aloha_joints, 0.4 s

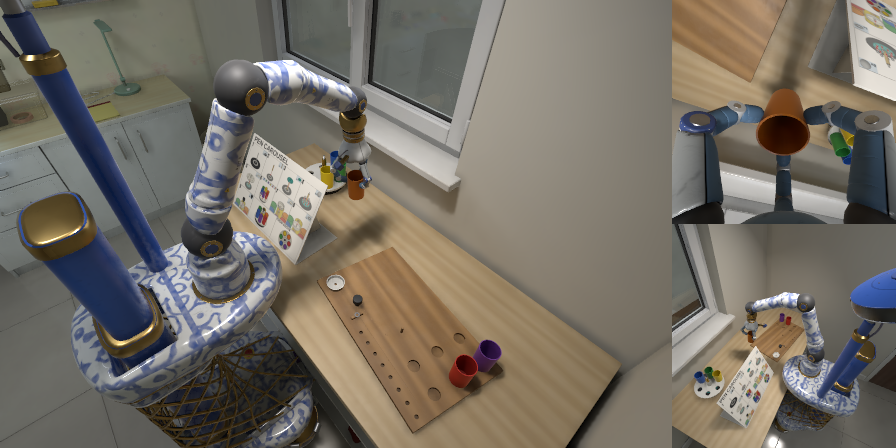R joints 14 19 19 102 -9 56 -73, 519 3 1028, 8 -2 -100, 15 99 -1, 49, tips 0 -33 138, 28 15 134, -28 15 135. Torso joints 536. Base. Camera -59 -617 1675, 45 55 -70, 78 -63 0
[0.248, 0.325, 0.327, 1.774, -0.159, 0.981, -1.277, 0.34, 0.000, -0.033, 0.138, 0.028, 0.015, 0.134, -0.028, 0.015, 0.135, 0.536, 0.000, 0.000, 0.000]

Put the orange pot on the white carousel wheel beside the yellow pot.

[0.045, 0.411, 0.360, 1.586, -0.217, 1.082, -1.042, 0.24, 0.000, -0.027, 0.136, 0.022, 0.011, 0.132, -0.021, 0.011, 0.132, 0.536, 0.000, 0.000, 0.000]
